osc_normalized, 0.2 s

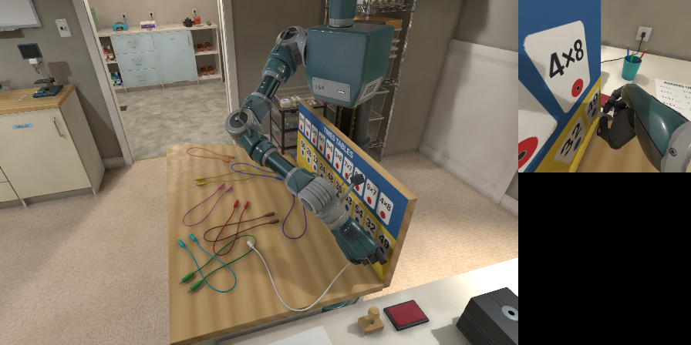R 336 333 77, -50 25 -83, 44 90 0, 1, tips 17 35 107, 19 57 108, 7 45 62, -10 43 56, -22 41 51. Base. Camera 906 509 689, -58 -60 -55, -70 71 -4

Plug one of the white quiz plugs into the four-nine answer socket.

[-0.016, 0.013, -0.003, 0.000, 0.000, 0.000, 1.00, 0.000, 0.000, 0.000, 0.000, 0.000, 0.000, 0.000, 0.000, 0.000, 0.000, 0.000, 0.000, 0.000, 0.000, 0.000, 0.000, 0.000, 0.000]
